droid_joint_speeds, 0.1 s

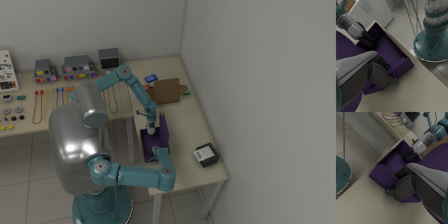R joints 93 29 -123 102 81 -25 -5, 408 -61 820, -2 -9 -100, 17 98 -10, 5, tips 16 35 123, 20 54 123, 5 56 122. L joints 100 28 -131 93 -66 35 127, 440 138 822, 4 26 -96, 15 95 27, 4, tips 13 -34 124, 17 -52 124, 4 -53 125. Torso joints 317. Base. Camera 60 -867 2387, 28 56 -78, 92 -38 6

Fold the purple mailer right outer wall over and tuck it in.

[-0.22, 0.41, 0.10, 0.04, 0.86, 0.62, -1.21, 1.00, 0.000, 0.000, 0.000, 0.000, 0.000, 0.000, 0.000, 0.000, 0.000, 0.00, 0.01, 0.00, 0.01, 0.00, 0.00, 0.00, 1.00, 0.000, 0.000, 0.000, 0.000, 0.000, 0.000, 0.000, 0.000, 0.000, 0.000, 0.000, 0.000, 0.00]
